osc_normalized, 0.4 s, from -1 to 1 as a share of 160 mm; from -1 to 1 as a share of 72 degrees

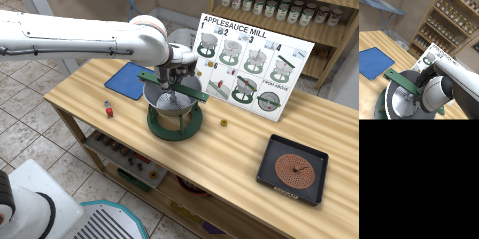R 631 -81 192, 2 2 -100, 98 21 3, 24, tips 21 43 176, 33 89 177, 9 89 178, -14 61 79, -31 59 72. Base. Camera 212 -464 729, 46 40 -79, 62 -79 -3

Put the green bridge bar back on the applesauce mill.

[-0.004, 0.001, -0.007, 0.000, 0.000, 0.000, 0.87, 0.000, 0.000, 0.000, 0.000, 0.000, 0.000, 0.000, 0.000, 0.000, 0.000, 0.000, 0.000, 0.000, 0.000, 0.000, 0.000, 0.000, 0.000]
